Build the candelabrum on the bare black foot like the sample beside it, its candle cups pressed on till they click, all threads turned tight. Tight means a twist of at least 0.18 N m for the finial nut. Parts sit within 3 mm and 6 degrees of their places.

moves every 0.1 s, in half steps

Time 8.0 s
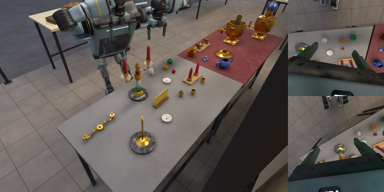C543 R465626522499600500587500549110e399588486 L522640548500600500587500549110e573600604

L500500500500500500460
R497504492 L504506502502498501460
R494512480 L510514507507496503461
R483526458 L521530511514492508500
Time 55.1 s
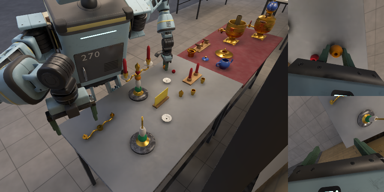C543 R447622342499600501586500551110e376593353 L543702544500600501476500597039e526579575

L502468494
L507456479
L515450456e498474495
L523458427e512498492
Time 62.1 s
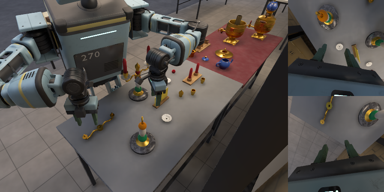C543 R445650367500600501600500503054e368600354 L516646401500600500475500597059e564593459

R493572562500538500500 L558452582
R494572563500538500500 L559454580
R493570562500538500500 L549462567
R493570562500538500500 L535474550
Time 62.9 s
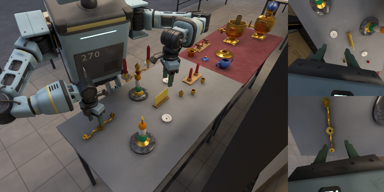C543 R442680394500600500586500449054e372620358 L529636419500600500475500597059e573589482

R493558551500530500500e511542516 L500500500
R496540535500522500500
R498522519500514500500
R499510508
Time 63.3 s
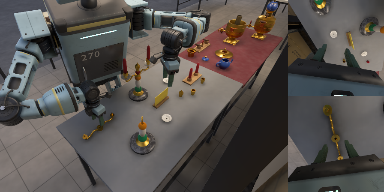C543 R441688400500600500578500437054e374627361 L529636419500600500475500597059e573588482

hold
hold
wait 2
R500510500
R499522502
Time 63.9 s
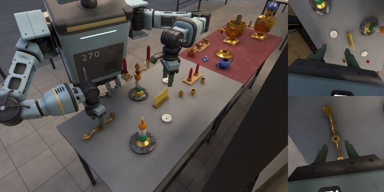C543 R441689400500600500578500437054e374628362 L529636419500600500475500597059e573588482

R499536502
R499544502
R499544502498498499500
R499540502
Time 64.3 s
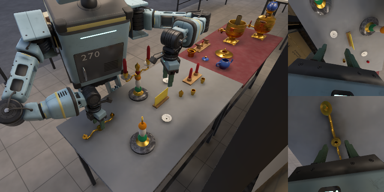C543 R441697401500600500578500438054e374632364 L529636419500600500475500597059e573588482

R500532500
R500524500
R500514500
hold
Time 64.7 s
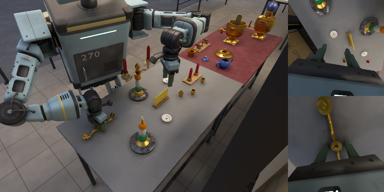C543 R441703401500600500578500438054e374634365 L529636419500600500475500597059e573588482

hold
R500500500500500500470
hold
hold
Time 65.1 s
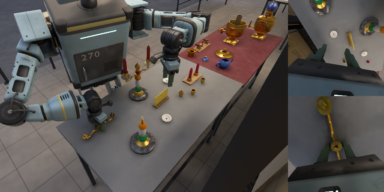C543 R441703401500600500578500438036e374634365 L529636419500600500475500597059e573588482

hold
R500496500
R500484500
R503468499
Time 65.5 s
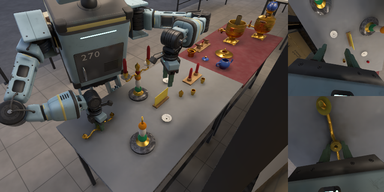C543 R441701401500600500578500438033e374634365 L529636419500600500475500597059e573588482

R511452494500502500500
R524440491500504500500
R547432483500506500500
R567430477502508501500
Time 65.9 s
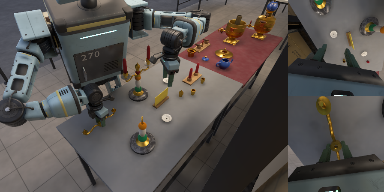C543 R446690399500600499577499436033e378629362 L529636419500600500475500597059e573588482

R578430471502510501500
R579432469500510500500
R577432468498508499500
R577432468499508497500e564460493
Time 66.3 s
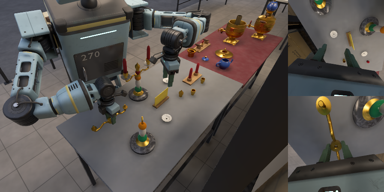C543 R463675392500600500572500431033e393623359 L529636419500600500475500597059e573588482

R577432468501510498500
R576432470500510500500
R576432470500508500500
R576432470500508500500
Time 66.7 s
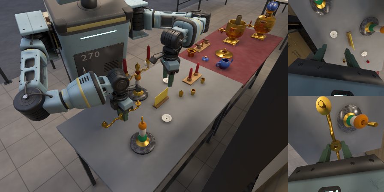C543 R479660385500600500567500426033e407614359 L529636419500600500475500597059e573588482

R574434469501510498500
R569438471498508499500
R553454479498506499500
R534470487
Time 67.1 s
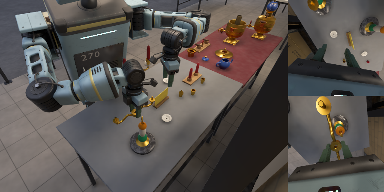C543 R493648379500600500563500422033e419606362 L529636419500600500475500597059e573588482

R514486493
R503494497
R500500500500502500500
hold
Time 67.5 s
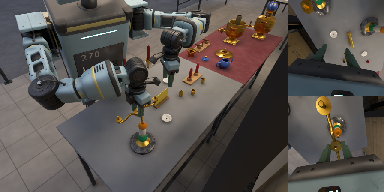C543 R495646378500600500562500422033e421604363 L529636419500600500475500597059e573589482

hold
hold
R509506500500498500500
R518514499
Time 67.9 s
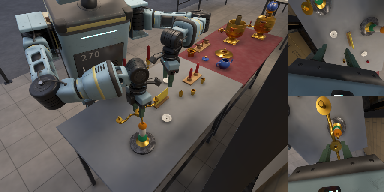C543 R497647378500600500563500422033e421604363 L529636419500600500475500597059e573588482

R522520499
R520520500
R512520498498498499500
R503520499
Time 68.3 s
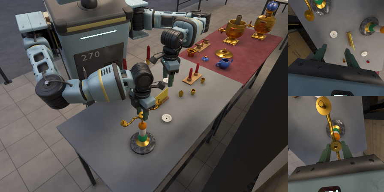C543 R500652378500600499563499422033e424606365 L529636419500600500475500597059e573588482

R500528500500500500500
R500540500
R500546500
R500542500
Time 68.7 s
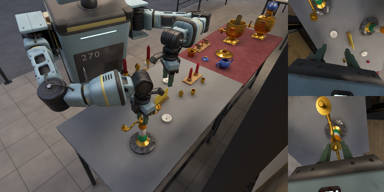C543 R500660378500600499563500422033e424610366 L529636419500600500475500597059e573589482

R500530500
R498520499
hold
hold
R500504500
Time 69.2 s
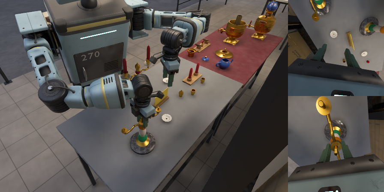C543 R500664378500600499563500422033e424612366 L529636419500600500475500597059e573588482

hold
R500504500500500500521
hold
hold
hold
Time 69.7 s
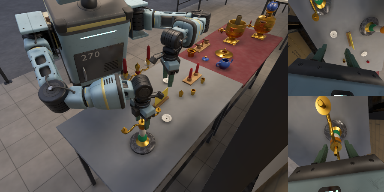C543 R500664378500600499563500422054e424612366 L529636419500600500475500597059e573589482

R499498502 L501500503500500500490
R499484502 L510506513
R498466499 L522514525
R489446491 L539526545
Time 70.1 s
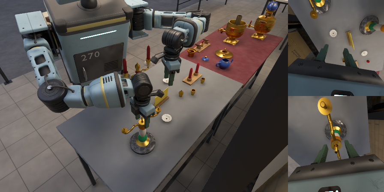C543 R500661378500600500563500422054e424611366 L531637421500600500475500597049e574589486

R471436481 L553536564
R448444464 L559542576
R426460450 L560542577
R414472441 L563542575
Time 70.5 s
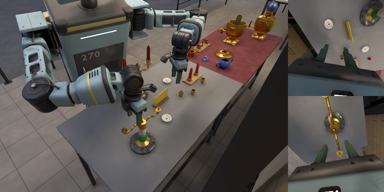C543 R489649371500600499563499422054e413605360 L544646436500600500475500597049e575593507

R413472440 L563542575
R414472441e412470472 L562544579
R414472443e412464477 L558544582500500500500
R414472443 L550544585
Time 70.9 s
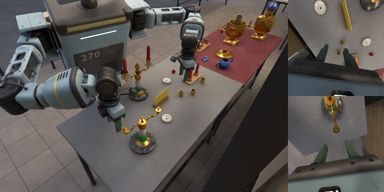C543 R471643358500600499563499422054e394600354 L557655453500600500475500597049e570594529

R414472443 L541544590
R416472442 L529542593
R423476447 L519542596e450488581
R441482461 L507542599e442490577
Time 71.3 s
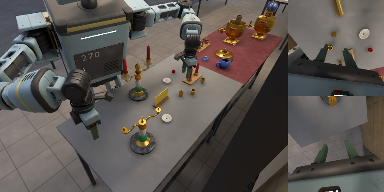C543 R453638346500600499563499422054e377597353 L564665473500600500475500597049e560592548

R461488474 L498540600e439482576
R481494488 L491538601e435478570
R496494494 L487536599e430478566
L484540602
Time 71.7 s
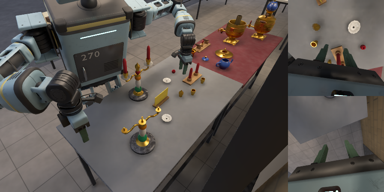C543 R447636343500600499563500422054e372596354 L563673494500600500475500597049e546588563

L483534599
L482536601
L482538601e437476536
L484536598e441482531
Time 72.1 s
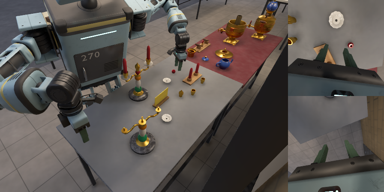C543 R448636343500600499563499422054e372596354 L560681516500600500475500597049e532581572

L486534592e451484522
L489526570e466486513
R500502500 L492516544e480492506
L496506520e490496502
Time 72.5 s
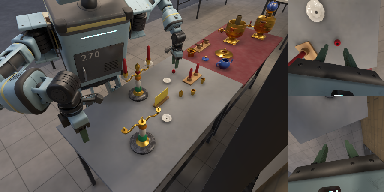C543 R448636343500600499563500422054e372596354 L558687531500600500475500597049e524579576

L499502506e497500501
hold
hold
hold
L500510500
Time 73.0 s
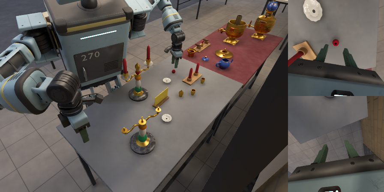C543 R448636343500600499563499422054e372596354 L557687532500600500475500597049e524579576

L500522500500502500500
L500538500
L501546498
L501546498
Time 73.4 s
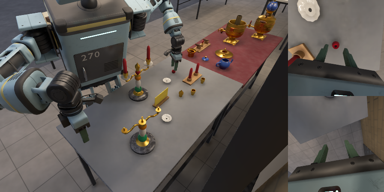C543 R448636343500600499563499422054e372596354 L557694532500600500476500597049e528582575

L500540500e521528492
L500534500e512524497
L500526500
L499514502
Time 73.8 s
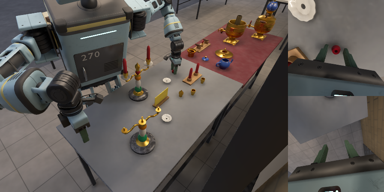C543 R448636343500600499563499422054e372596354 L558702532500600500476500597049e532587573

hold
hold
L500500500500500500470
hold
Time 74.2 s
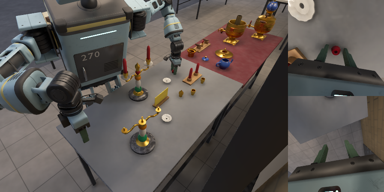C543 R448636343500600499563499422054e372596354 L558703532500600500476500597039e532588573

hold
hold
L500496500
L500482500
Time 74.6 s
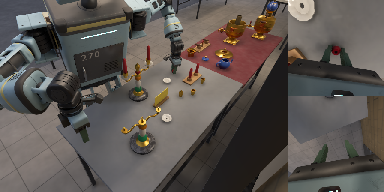C543 R448636343500600499563499422054e372596354 L558702532500600500476500597028e532587573

L500468496
L501456477
L504450456
L507456424e519506491
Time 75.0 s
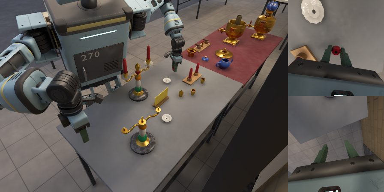C543 R448636343500600499563499422054e372596354 L558694527500600500476500597028e530584574

L508466401e545522476
L509472390e561530465
L509474390e567530457
L509474390e571528448
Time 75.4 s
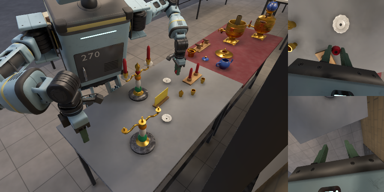C543 R448636343500600499563499422054e372596354 L559687505500600500476500597028e542589567

L506472391e573524438
L506472391e571524433
L506472391
L499472393
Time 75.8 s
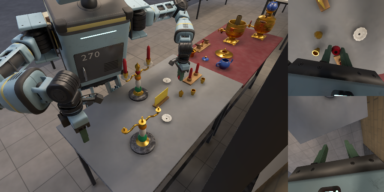C543 R448636343500600499563499422054e372596354 L560681482500600500476500597028e557594552

L490470393
L476468396
L466468398
L455468404
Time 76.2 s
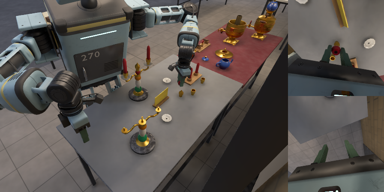C543 R448636343500600499563499422054e372596354 L555674459500600500476500597028e569595531

L443468410
L431468418e527490394
L425468422e520488393
L423466425e510492391
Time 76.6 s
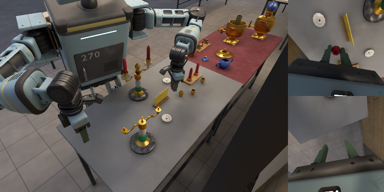C543 R448636343500600499563499422054e372596354 L541667441500600500476500597028e575594508

L421468426e503492388
L424470423e494488384
L428470421e485488384
L432466416e477486387
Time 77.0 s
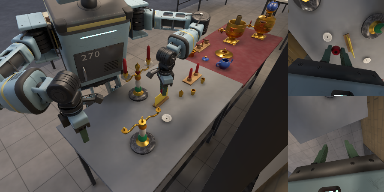C543 R448636343500600499563499422054e372596354 L524660425500600500476500597028e573592483

L435470413e469486391
L441470409
L447468407
L453470403
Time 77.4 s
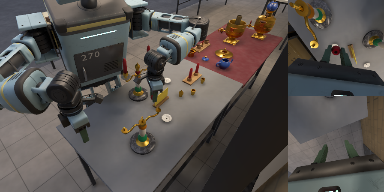C543 R448636343500600499563499422054e372596354 L511653406500600501476499597028e565589460

L458472401
L462472401498500499500e444484423
L466474407e443484431
L475480428
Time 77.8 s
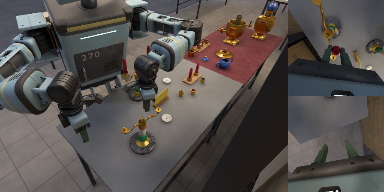C543 R448636343500600499563499422054e372596354 L502647385500600501476499597028e552587443

L485488454
L494496478
L499498493
hold
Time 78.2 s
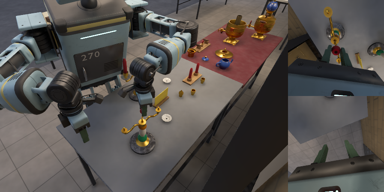C543 R448636343500600499563499422054e372596354 L500646379500600500476500597028e548586439

hold
hold
L496510494
L494518489
L493522491
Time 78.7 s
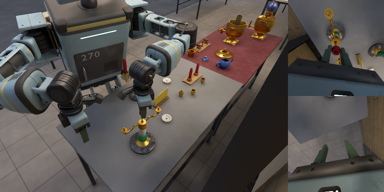C543 R448636343500600499563499422054e372596354 L499648377500600500476500597028e547587438

L496522494
L498524499
L500526500
L500532500
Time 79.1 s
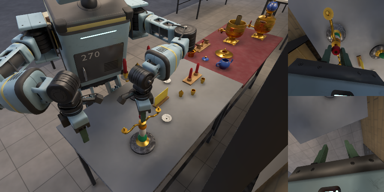C543 R448636343500600499563499422054e372596354 L499654377500600500476500597028e546590437

L500538500
L500532500
L500520500
L500510500
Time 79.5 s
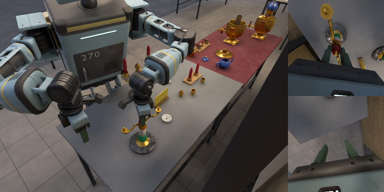C543 R448636343500600499563499422054e372596354 L499659377500600500476500597028e546594437

hold
hold
L500504500500500500521
hold
hold
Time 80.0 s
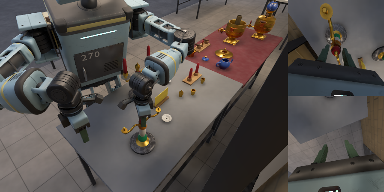C543 R448636343500600499563500422054e372596354 L499660377500600500476500597049e546595437

hold
L500494500
L500482500e502484501
L501468503e505476504
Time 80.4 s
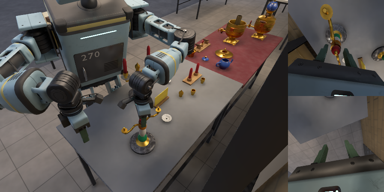C543 R448636343500600499563499422054e372596354 L499658377500600500476500597049e546593437

L505456519e517472516
L509450543e530470531
L514474574e546482549
L518502595e554496561
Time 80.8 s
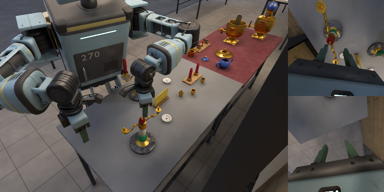C543 R448636343500600499563499422054e372596354 L501650386500600499476501597049e552588443

L520520605e556508568
L523520604e550508570
L523520604e548508575
L523522604e544508578
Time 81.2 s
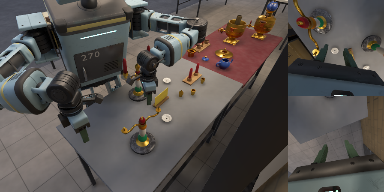C543 R448636343500600499563499422054e372596354 L506654408500600499476501597049e564589458

L527522603
L537524595502498501500
L558526562
L576530531
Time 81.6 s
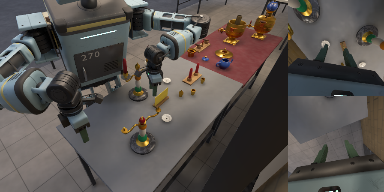C543 R448636343500600499563499422054e372596354 L515659427500600499475501597049e572592477

L586538522
L589542532e513510586
L583542549e508508593
L575542563e503506597
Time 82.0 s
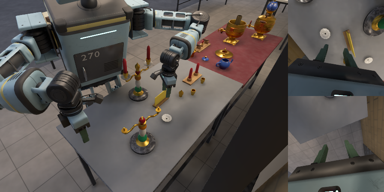C543 R448636343500600499563499422054e372596354 L533668433500600500475500597049e575595496

L567542573
L563540575
L564538578
L564540578
